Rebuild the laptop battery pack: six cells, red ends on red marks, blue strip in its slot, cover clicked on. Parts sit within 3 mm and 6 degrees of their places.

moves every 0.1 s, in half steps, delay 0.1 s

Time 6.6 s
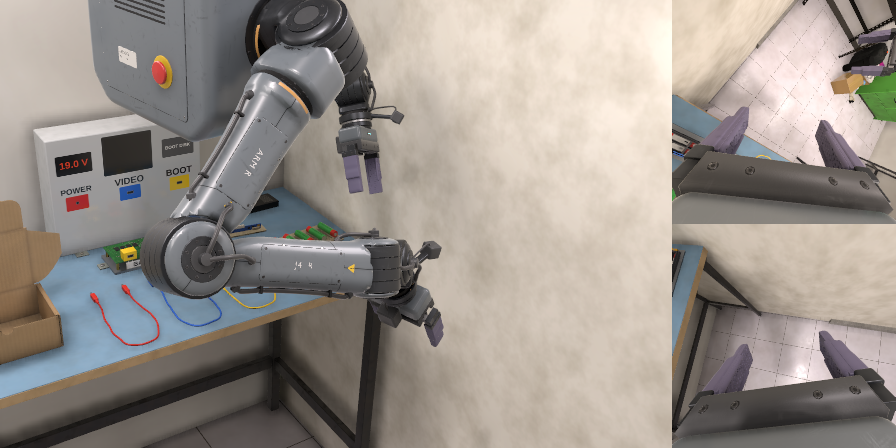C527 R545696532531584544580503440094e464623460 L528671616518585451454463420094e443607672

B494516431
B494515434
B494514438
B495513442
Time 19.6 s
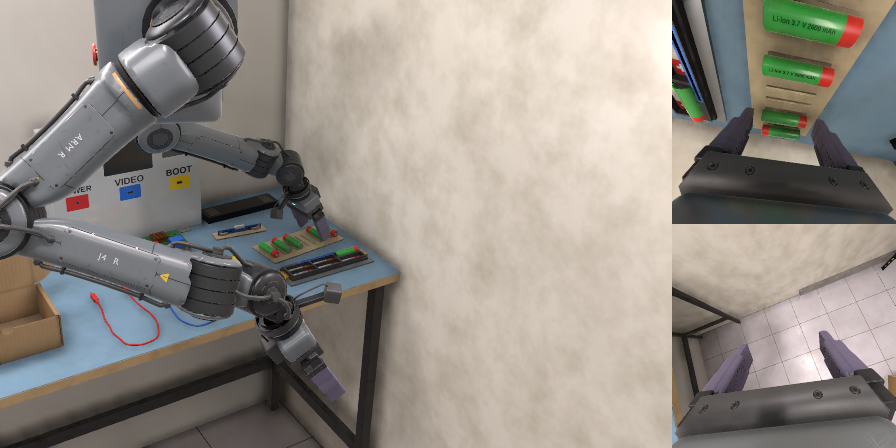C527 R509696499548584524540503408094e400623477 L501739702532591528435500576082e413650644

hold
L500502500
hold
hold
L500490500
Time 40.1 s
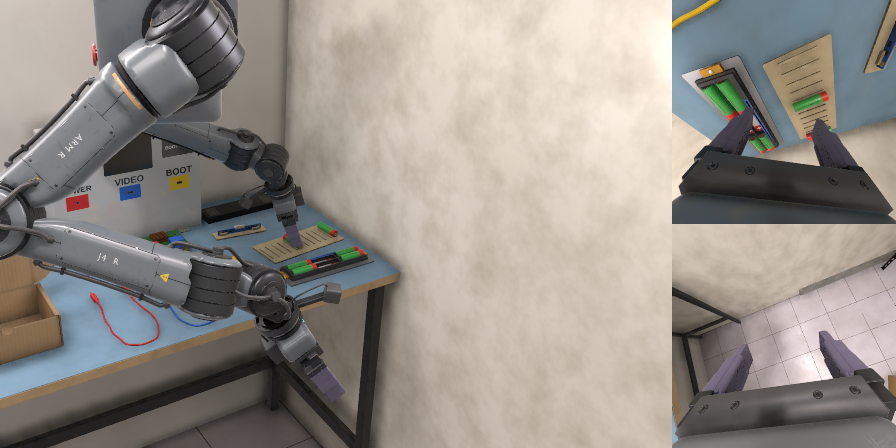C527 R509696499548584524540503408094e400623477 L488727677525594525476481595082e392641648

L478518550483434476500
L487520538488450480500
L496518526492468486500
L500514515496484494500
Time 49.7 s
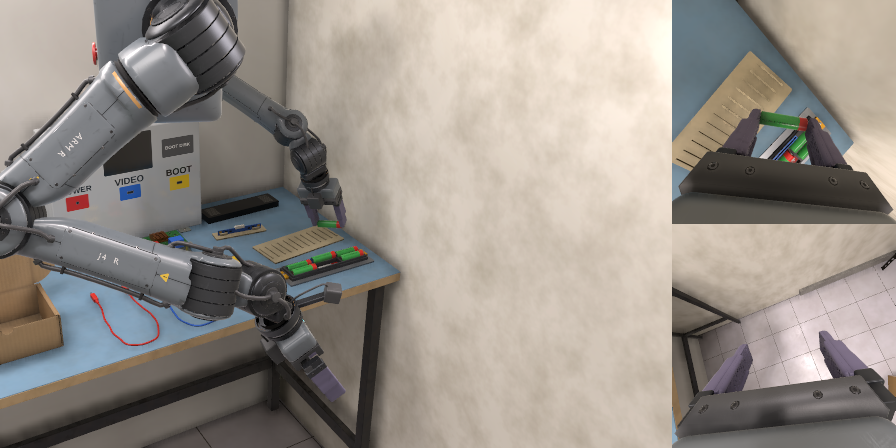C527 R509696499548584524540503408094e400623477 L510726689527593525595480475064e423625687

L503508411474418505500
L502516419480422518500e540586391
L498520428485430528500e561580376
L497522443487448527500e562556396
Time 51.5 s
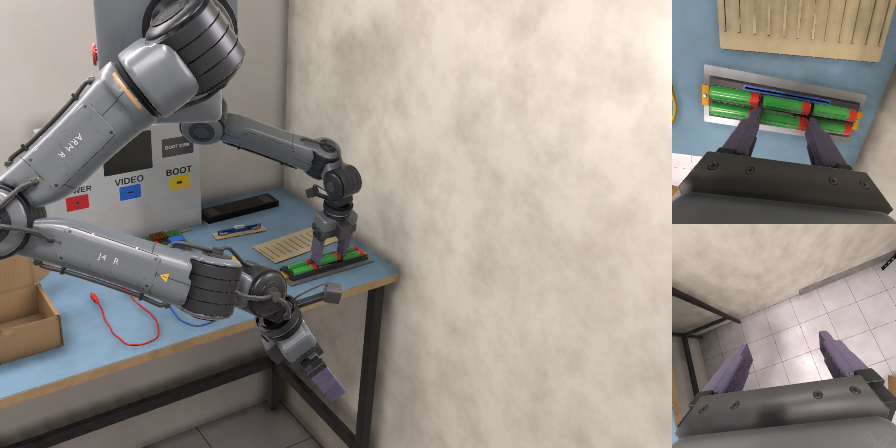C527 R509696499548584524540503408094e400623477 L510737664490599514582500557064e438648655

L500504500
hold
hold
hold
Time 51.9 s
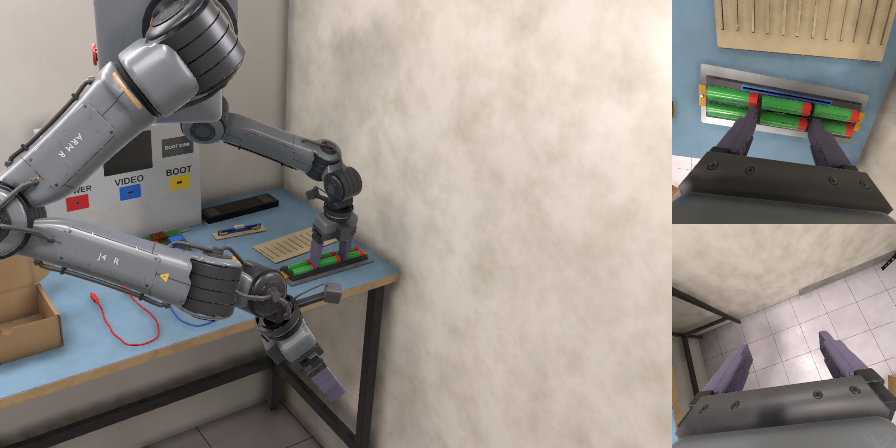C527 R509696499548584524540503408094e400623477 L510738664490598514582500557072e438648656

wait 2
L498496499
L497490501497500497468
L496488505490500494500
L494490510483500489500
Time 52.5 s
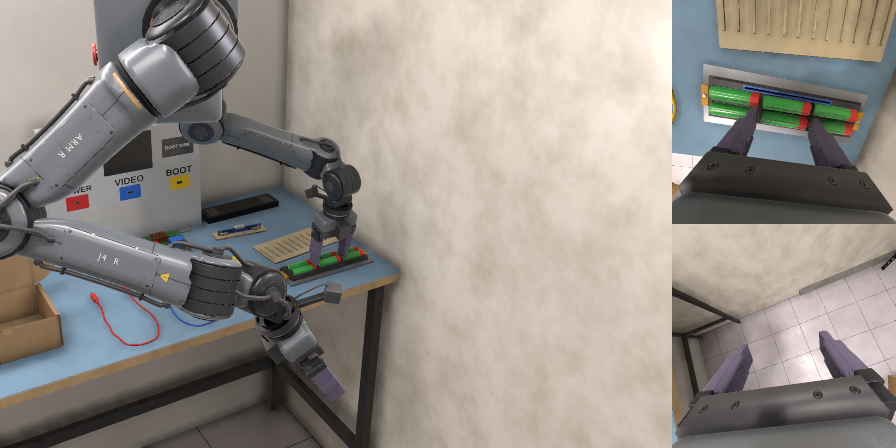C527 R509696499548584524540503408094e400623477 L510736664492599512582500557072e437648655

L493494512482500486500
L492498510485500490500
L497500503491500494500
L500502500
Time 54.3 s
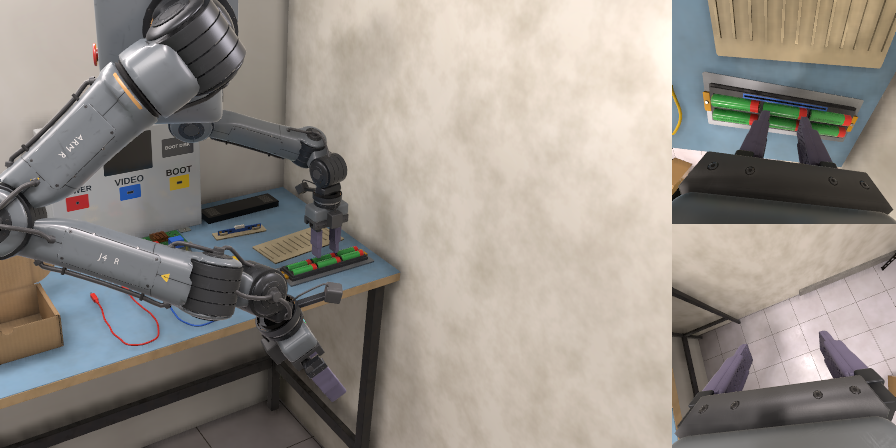C527 R510696499548584524540503408094e400623477 L507733667503600502583497556040e430648657

L433466555524504482500
L419474565526506484500
L414480567524504488500
L409488568520504497500
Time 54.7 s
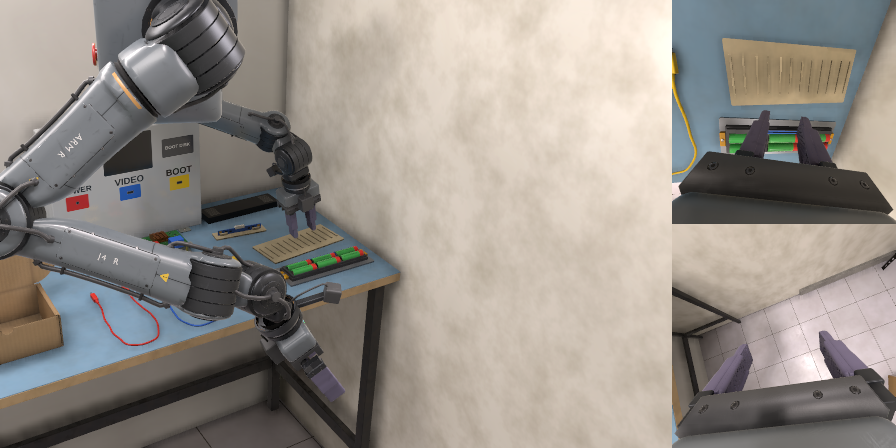C527 R509696499548584524540503408094e400623477 L491726680514597520583478551040e407639667

L405496568516504508500e442440538
L403504567512502520500e464460520
L401510567509500527500
L404516565508498533500
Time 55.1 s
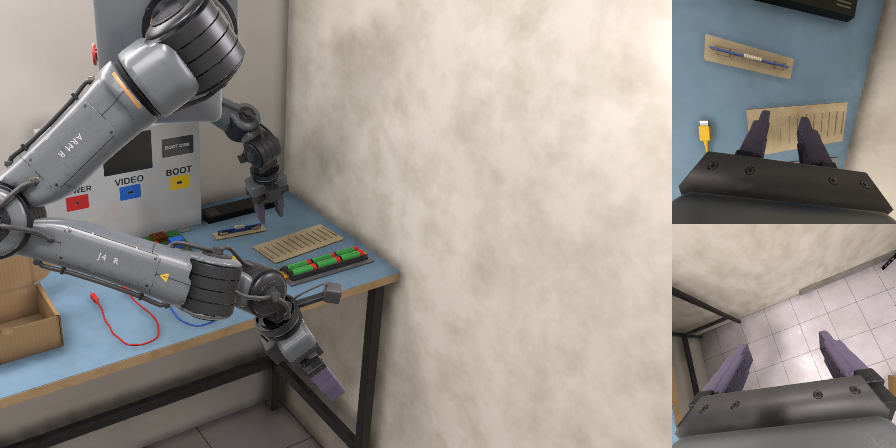C527 R509696499548584524540503408094e400623477 L470726694506595530586480547040e394625676

L408520559508498535500
L432520542504498529500
L456520526503498520500
L480516512
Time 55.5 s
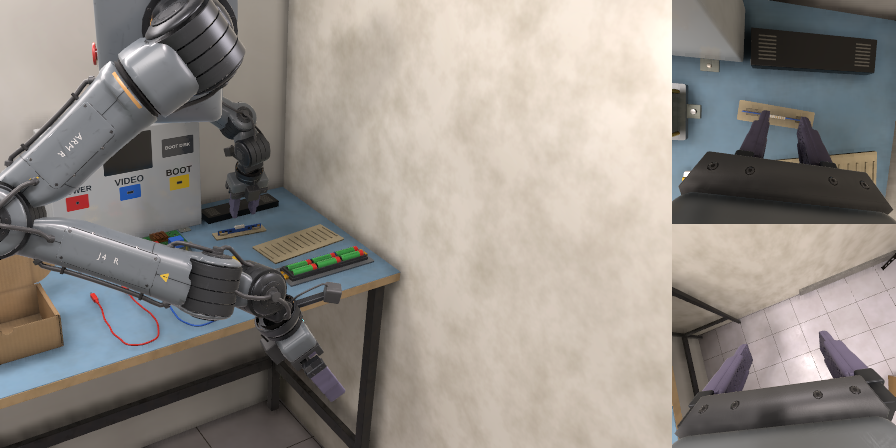C527 R509696499548584524540503408094e400623477 L452730705484593533588498548040e394624677

L494510504
L499504502
L500502500499500502500
hold
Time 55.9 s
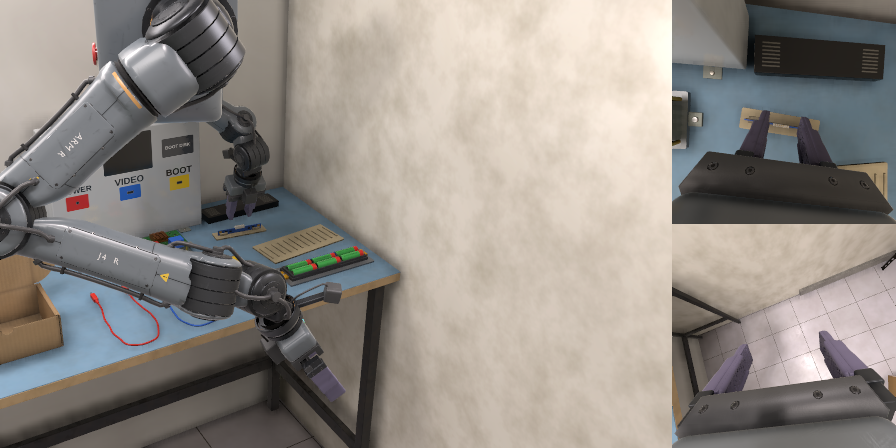C527 R509696499548584524540503408094e400623477 L450732706481592534588500548040e395625678

hold
hold
L500508500
L500516500503500499500
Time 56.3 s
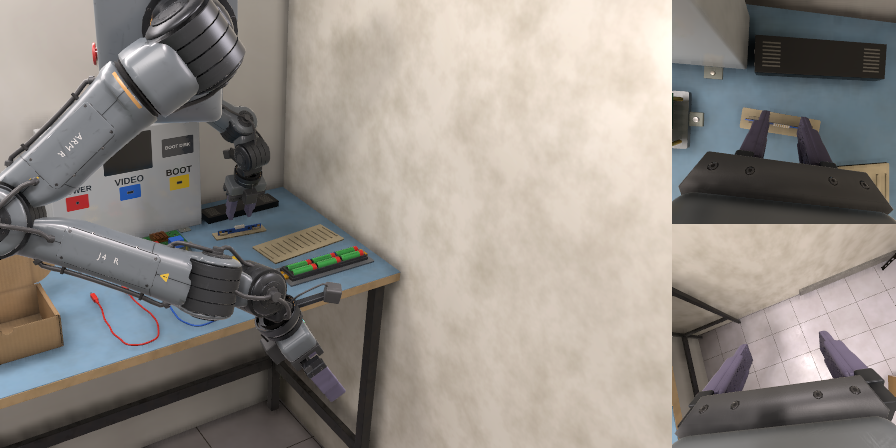C527 R509696499548584524540503408094e400623477 L450732706481592534588501548040e396625677

L498524499
L497528501500500500480
L499522502
L500512500
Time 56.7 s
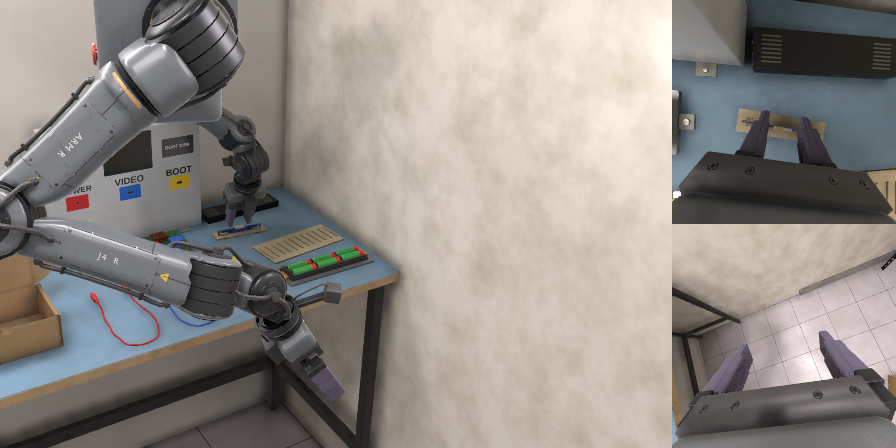C527 R509696499548584524540503408094e400623477 L450737706481592535588500548040e397626677

hold
hold
hold
hold
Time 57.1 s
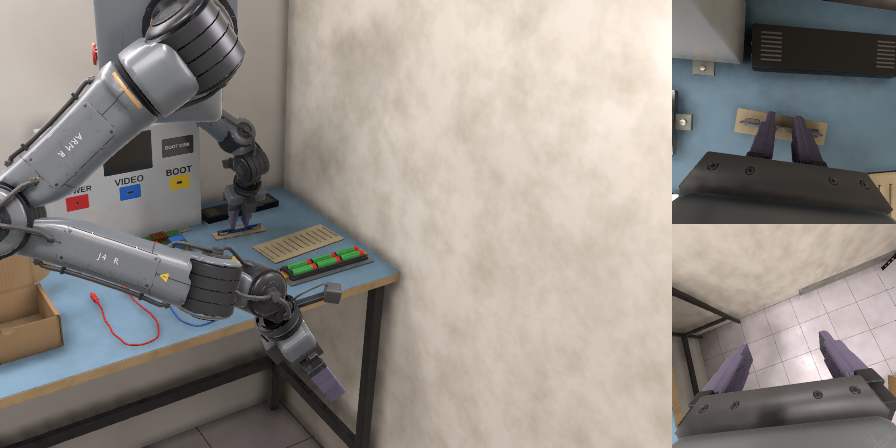C527 R509696499548584524540503408094e400623477 L450738706481592535588500548025e398627677

hold
L500500500500500500493
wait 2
L500492500500500500504
L503482499
L509470495
L522466487
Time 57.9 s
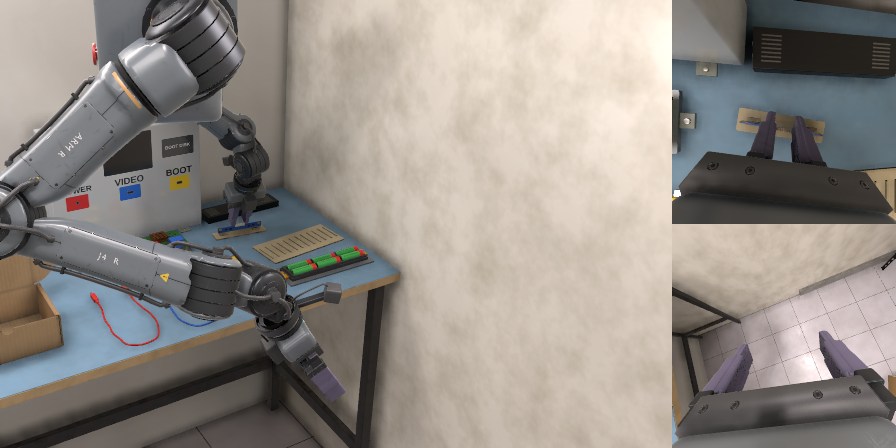C527 R509696499548584524540503408094e400623477 L450735706481592535588500548025e397626677

L546474471500498500500
L569484454500496500500
L586492444500494500500
L594498440500494500500
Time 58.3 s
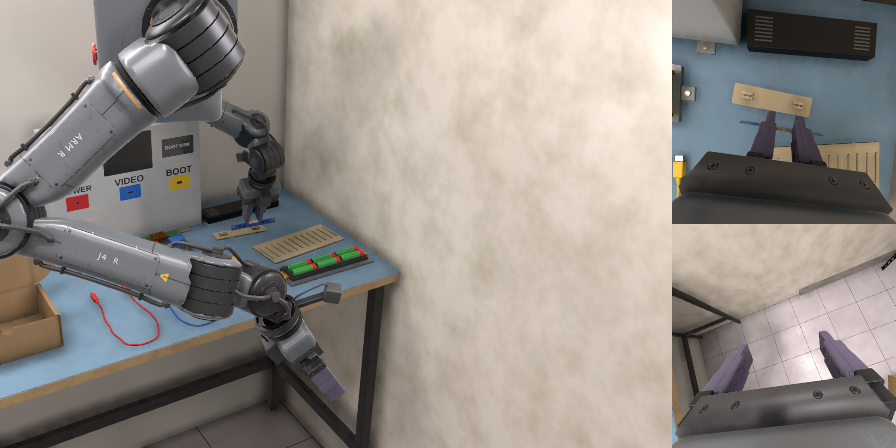C527 R509696499548584524540503408094e400623477 L462730699481592534587500550025e400631674

L597500439500494500500
L598500437
L598500437500496500500
L595500438500494500500
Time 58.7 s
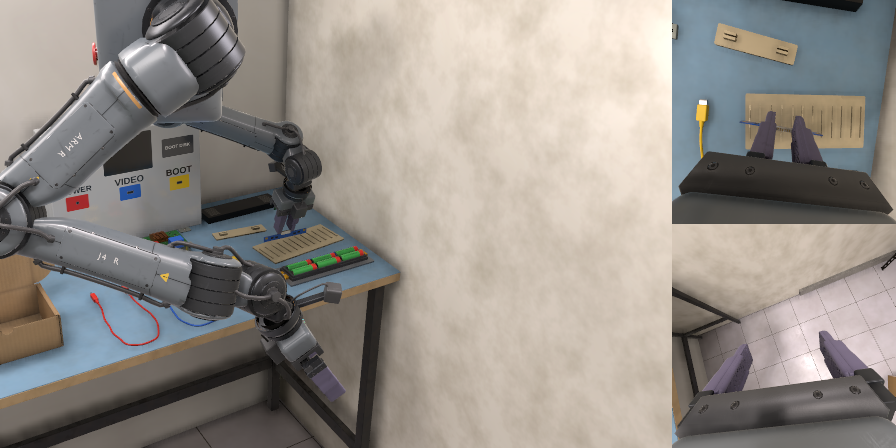C527 R509696499548584524540503408094e400623477 L484730685479592533585500553025e416643664

L586502444501494498500
L572506453501496498500
L546512471
L524516483
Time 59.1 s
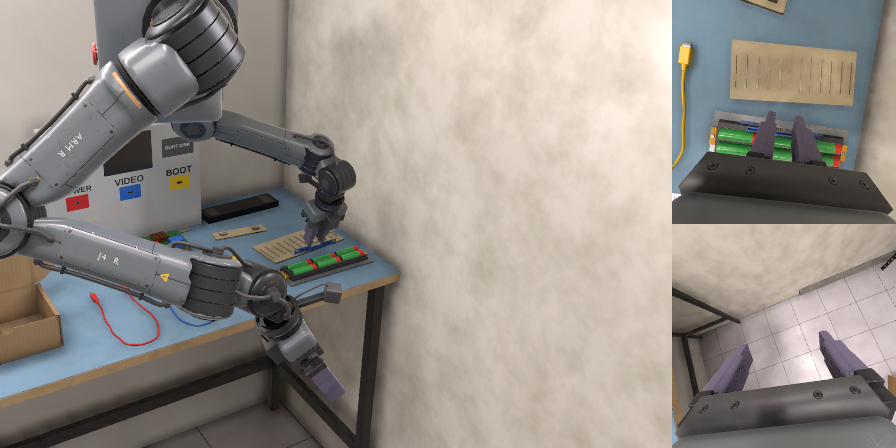C527 R509696499548584524540503408094e400623477 L502731674479592533583499556025e433647657

L509514495
L503508499
hold
hold
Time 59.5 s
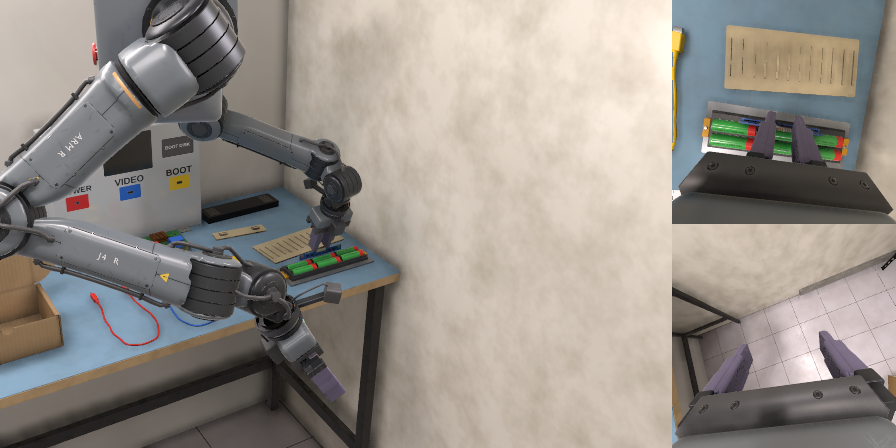C527 R509696499548584524540503408094e400623477 L504734673479592533583499556025e437647657

hold
hold
L499502502
hold
L500500500
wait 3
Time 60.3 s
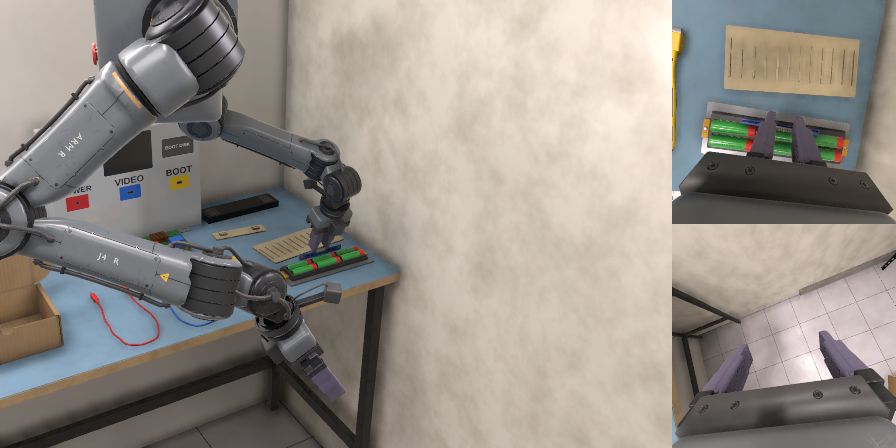C527 R509696499548584524540503408094e400623477 L503734673479592533583499556025e437647658

L500504500499498502500
L500508500499496502500
L502508501
L500510500
L500512500
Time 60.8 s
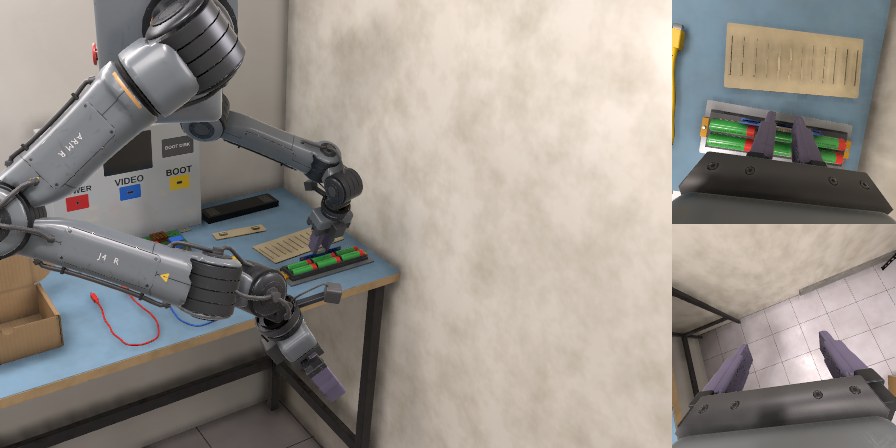C527 R509696499548584524540503408094e400623477 L504735673477592532582500558025e438647657

L500514500
hold
L500502500
hold
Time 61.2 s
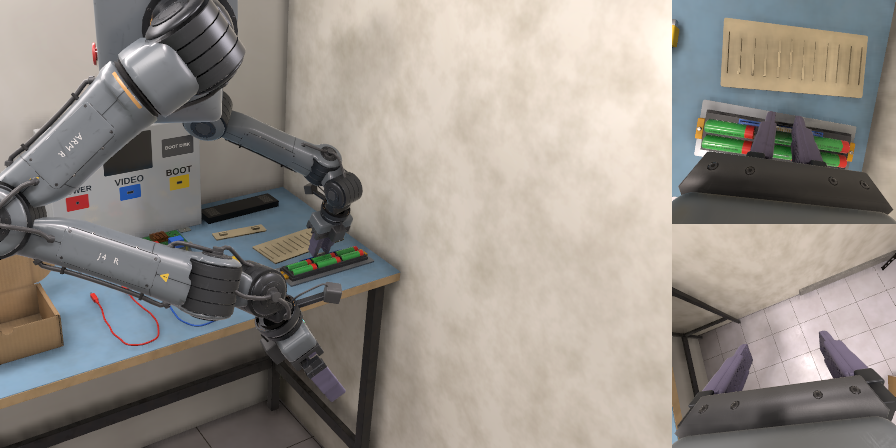C527 R509696499548584524540503408094e400623477 L504737673477592532582500558025e439646658

hold
L500500500500500500515
hold
hold
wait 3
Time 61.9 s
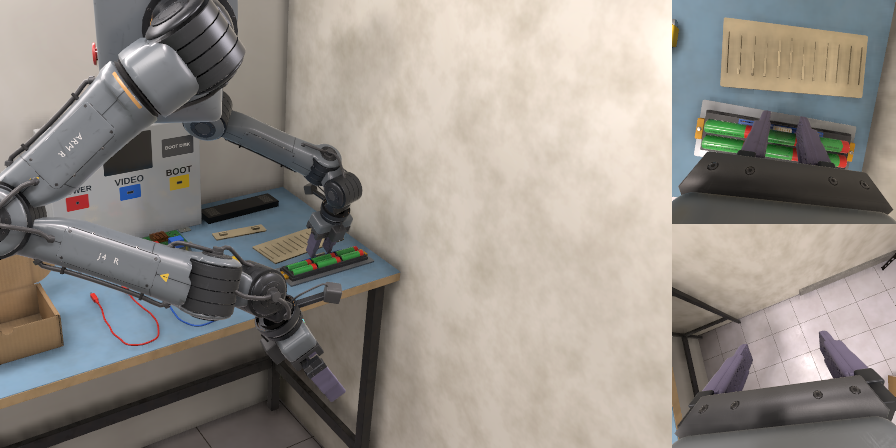C527 R509696499548584524540503408094e400623477 L504737673478592532582500558040e439646658

hold
hold
L501488498
L497474501
L488462515496510500500
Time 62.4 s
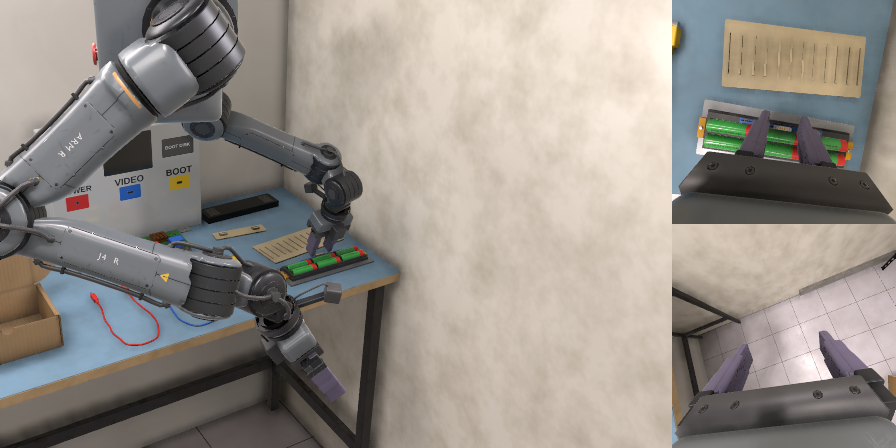C527 R509696499548584524540503408094e400623477 L504735673478592532582500558040e439647658

L474456533493520502540
L454462557491534501540
L439474573487548501540
L430482586484556502540
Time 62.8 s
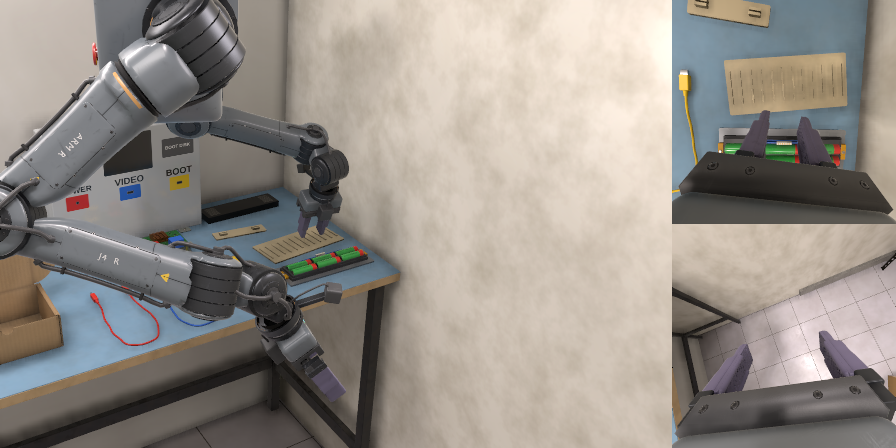C527 R509696499548584524540503408094e400623477 L496727682484594530592503540044e429646659

L428486590484558502535e426442580
L428490590487558501500e426424585
L427496587487560499500e430410584
L426500589490560498500e439404575
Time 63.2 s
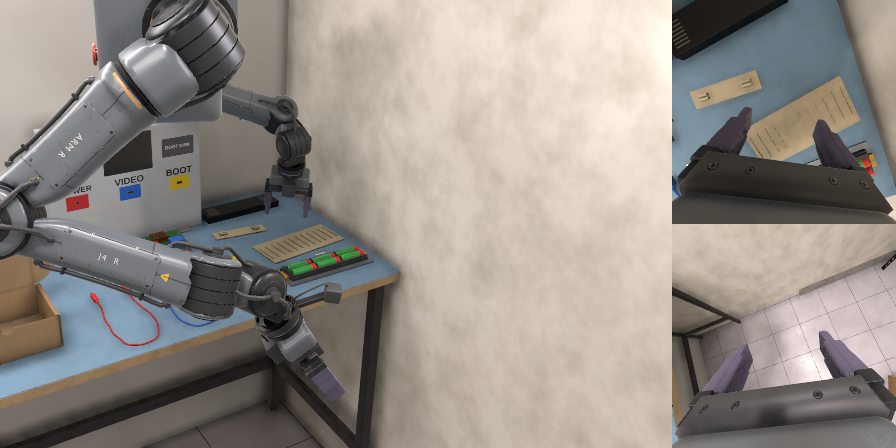C527 R509696499548584524540503408094e400623477 L480724701495597525600506495086e412634676

L426502589492560499500e451408560
L427506587493562497500e464416548
L429510588495562496500
L432514587498558495500
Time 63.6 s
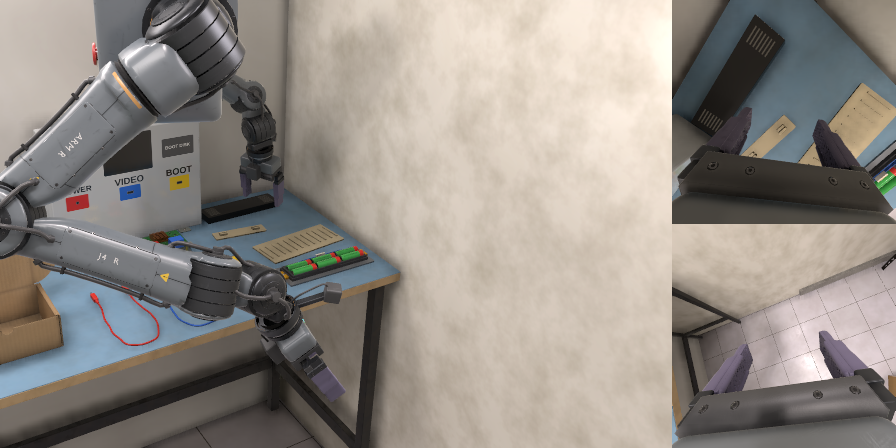C527 R509696499548584524540503408094e400623477 L463725721506598518587504450086e401613690

L437518578498554493500
L451520560500544496500
L467520541499530497500
L488516519499514497500
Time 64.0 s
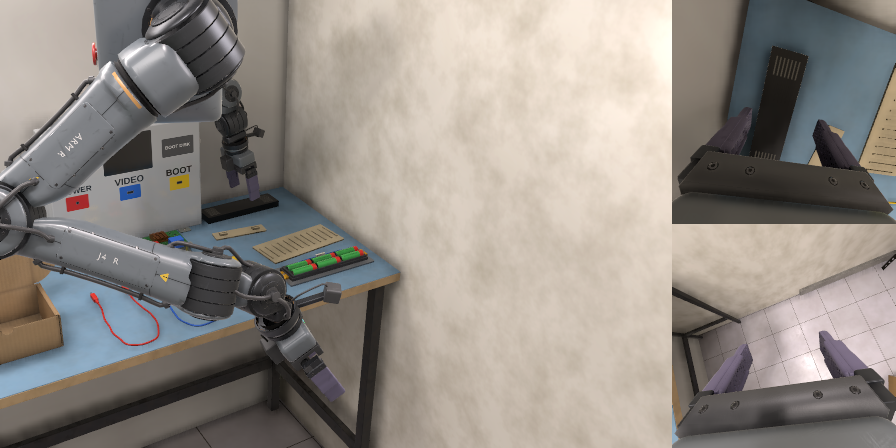C527 R509696499548584524540503408094e400623477 L451729736516598513563500422086e400605695

L498512506
L502508501
hold
hold
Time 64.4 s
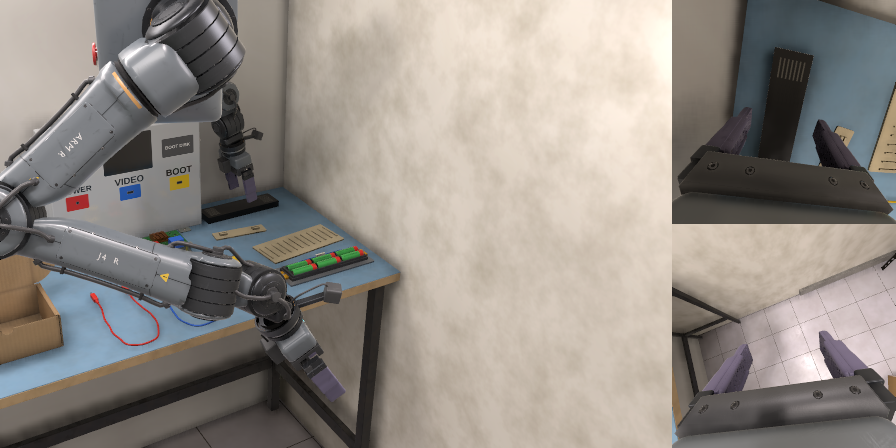C527 R509696499548584524540503408094e400623477 L450732738517598512560499420086e402607694

hold
hold
L502512501
L505526504
L507538505
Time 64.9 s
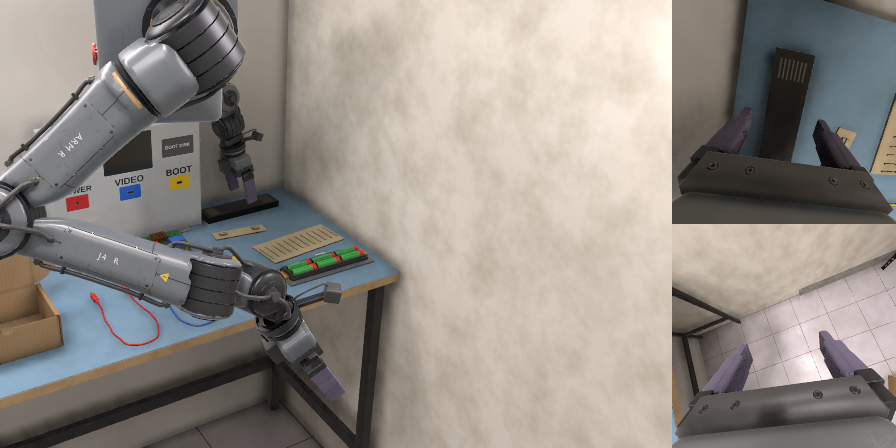C527 R509696499548584524540503408094e400623477 L450733738517598512560500420086e403609694

L508542507502502501462
L507534505
L506520502
L501508503
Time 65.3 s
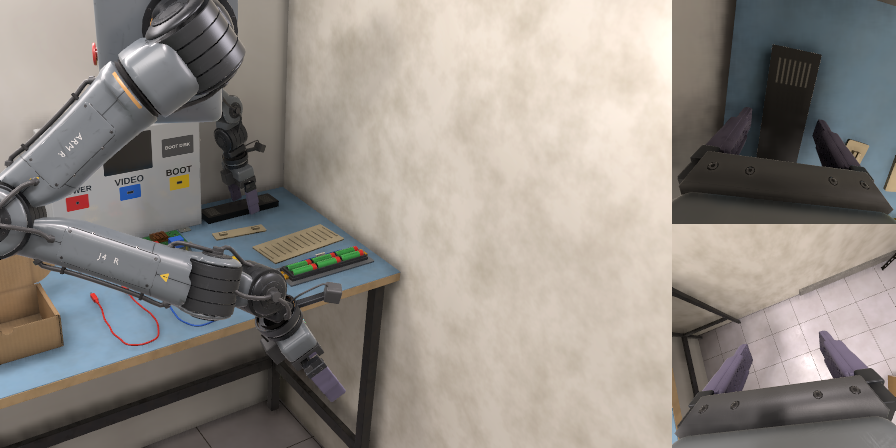C527 R509696499548584524540503408094e400623477 L452741739517598513560500420079e409617691

hold
hold
L500488500
L500474500
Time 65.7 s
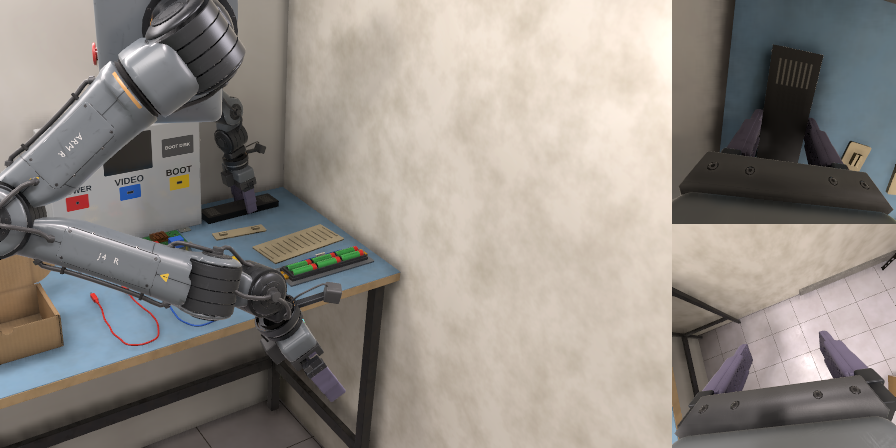C527 R509696499548584524540503408094e400623477 L452742739517598513560500420058e410618690

L507458494
L518450481
L536460456e477472510
L553476435e487494499
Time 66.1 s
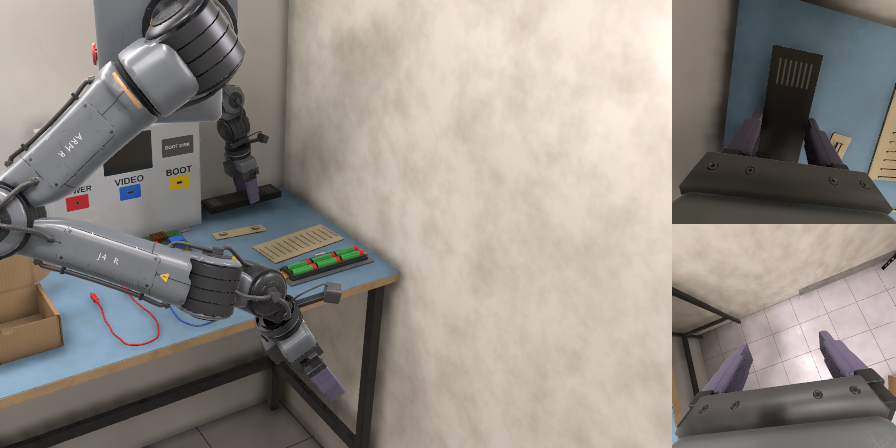C527 R509696499548584524540503408094e400623477 L454732737517598513560501420058e405610694

L566492419
L575498411500502500500
L579498408
L577498408498502499500
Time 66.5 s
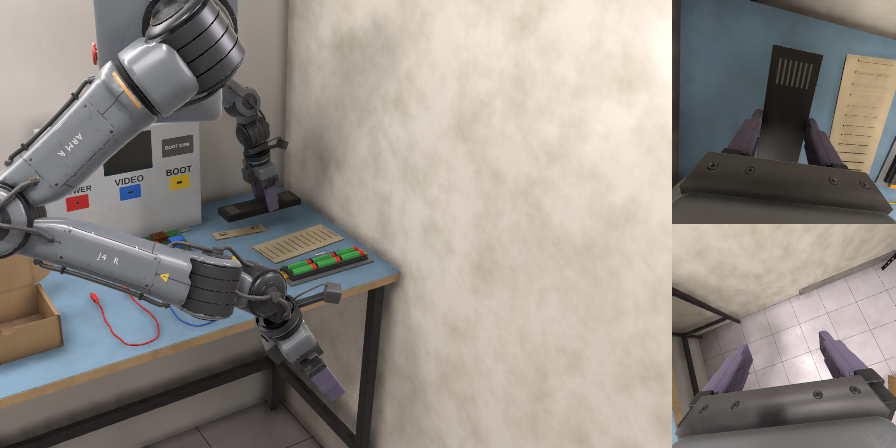C527 R509696499548584524540503408094e400623477 L470730719517598513559501419058e404611692

L576500410
L576500410
L577500408e534554468
L577500408499502502500e540556464
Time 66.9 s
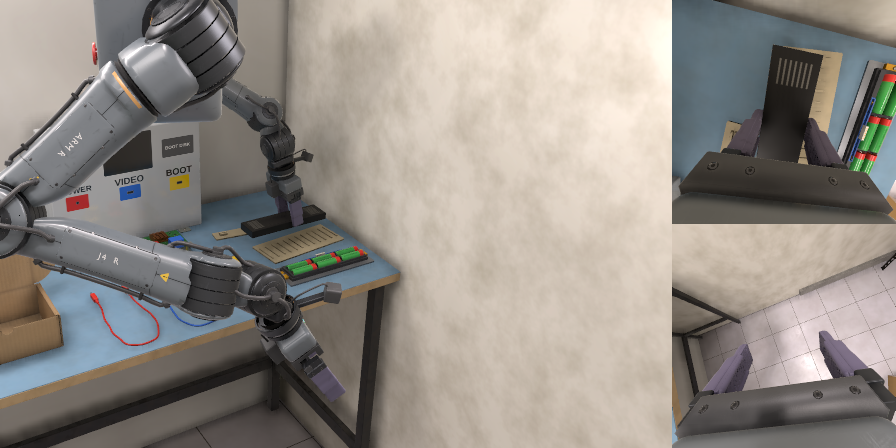C527 R509696499548584524540503408094e400623477 L487730699517598512558500419058e409620688

L577500408e547552462
L577498412500502500500e549548461
L571500418
L560506429
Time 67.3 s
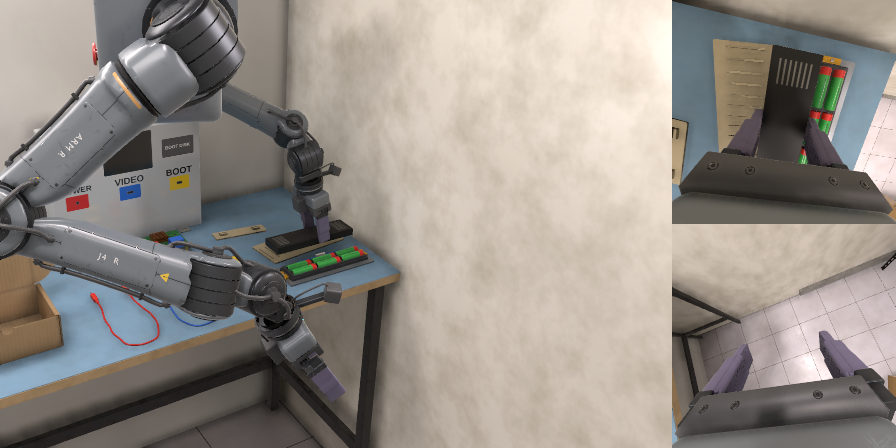C527 R509696499548584524540503408094e400623477 L504730679517598512557500418058e419632680

L540512451
L522516472
L508514490
L501510498
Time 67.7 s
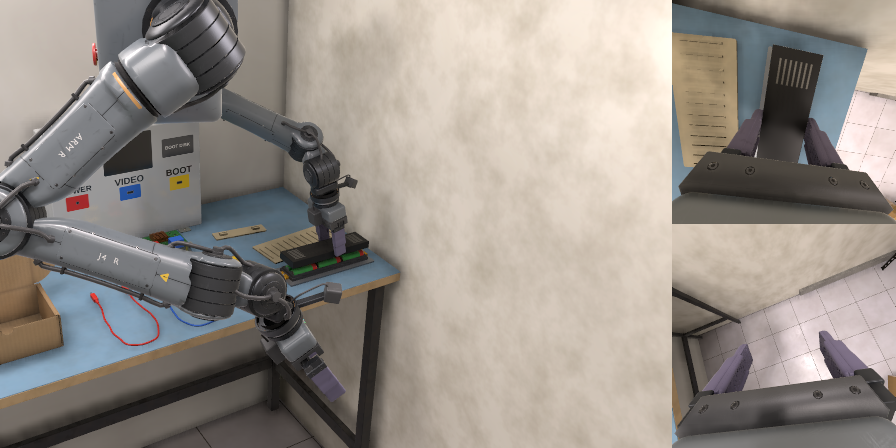C527 R509696499548584524540503408094e400623477 L512733669517598512557500418058e428638674

L500506500
L500502500
hold
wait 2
L500506500498502499500
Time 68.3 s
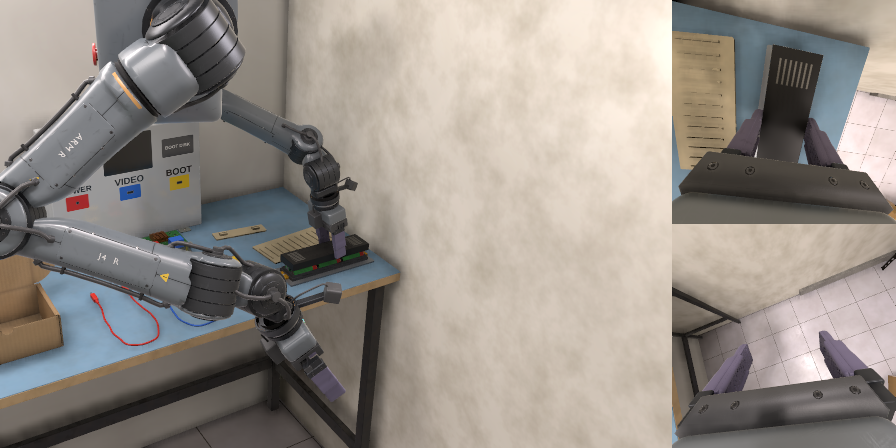C527 R509696499548584524540503408094e400623477 L512734669517598512557500418058e428638674

L500512500499502497500
L500516500
L500520500
L500516500
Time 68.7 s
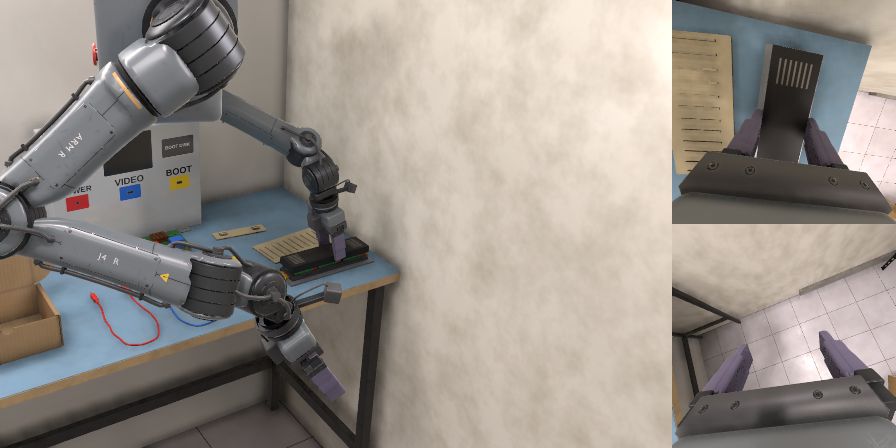C527 R509696499548584524540503408094e400623477 L512736670518598511557499418058e428638674

L500512500
hold
hold
L500502500
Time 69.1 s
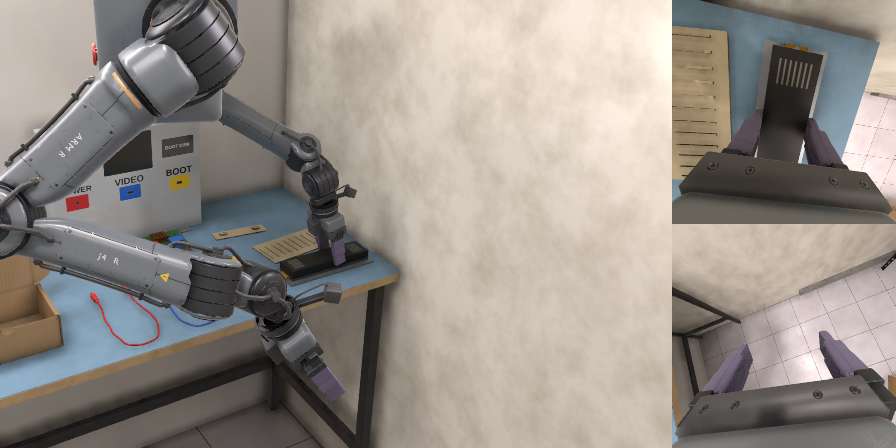C527 R509696499548584524540503408094e400623477 L512739669518598512557500418058e429638673

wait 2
L500508500
L500514500
L498520499
L498524499
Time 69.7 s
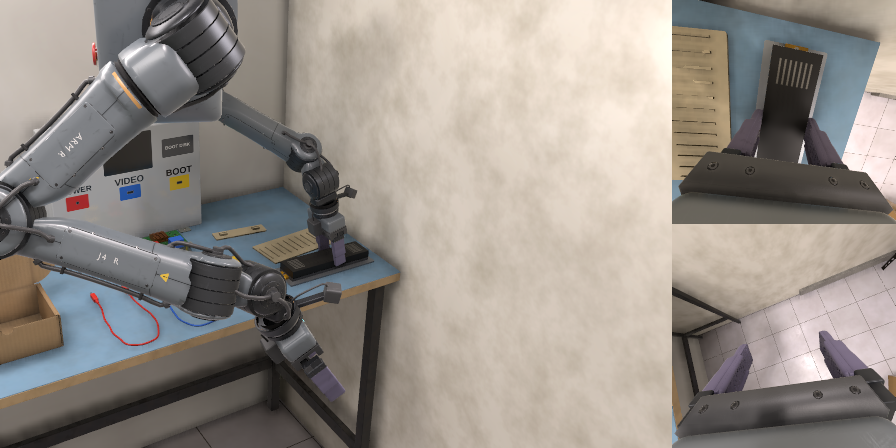C527 R509696499548584524540503408094e400623477 L512739670517598511557500418058e430638673

hold
hold
L500516500
L500510500
L500502500
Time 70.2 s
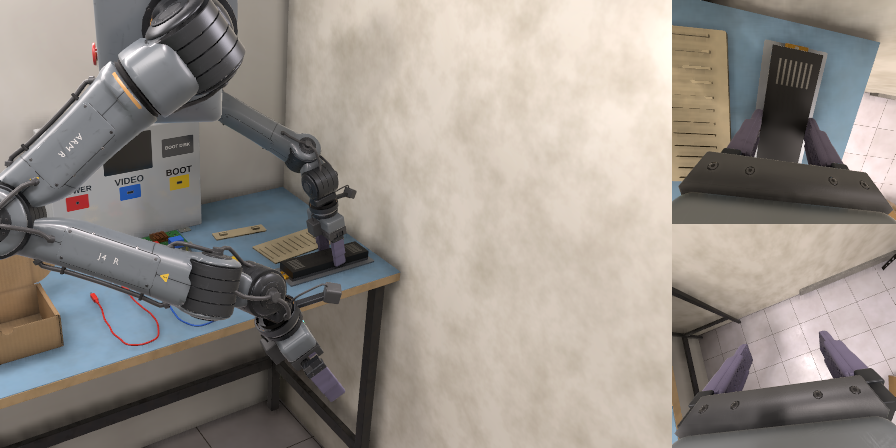C527 R509696499548584524540503408094e400623477 L512739670518598512557499418058e429638673

L500496500
hold
hold
hold
L500498500500500500536
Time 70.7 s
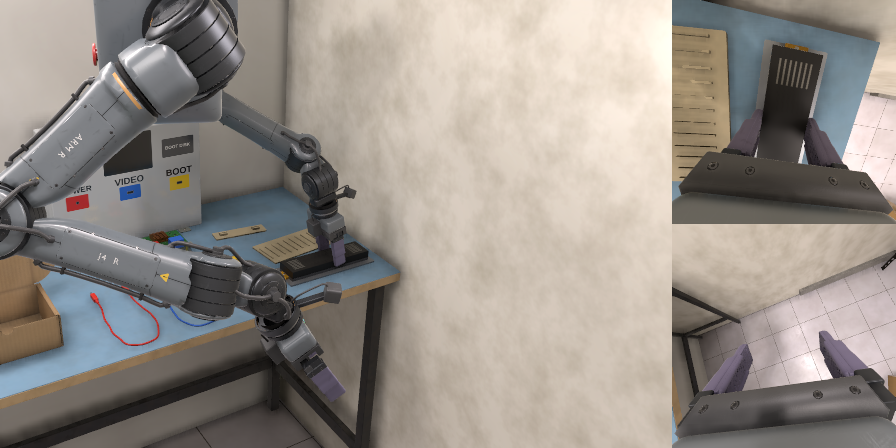C527 R509696499548584524540503408094e400623477 L512739670518598512557499418058e429638673

hold
L500500500
L500498500
L498484499
L493466497e481496505
L487440495e470492510
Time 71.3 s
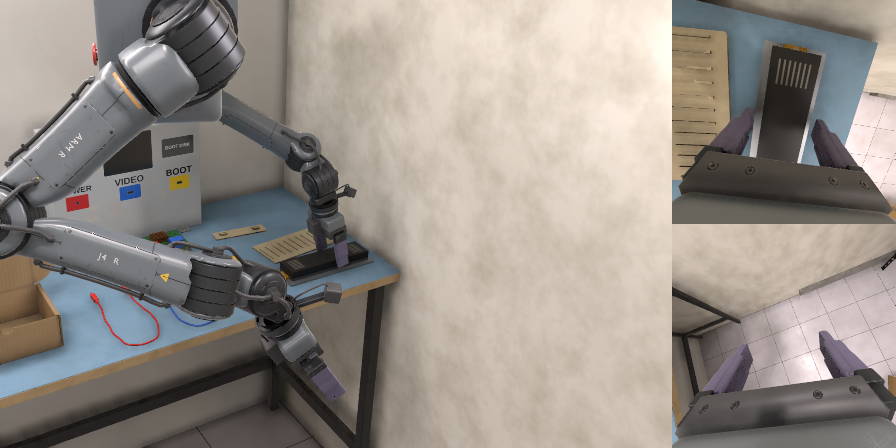C527 R509696499548584524540503408094e400623477 L512738669518598512557499418089e429638674

L483418489e469488514
L482406491
L484408492
L488430493
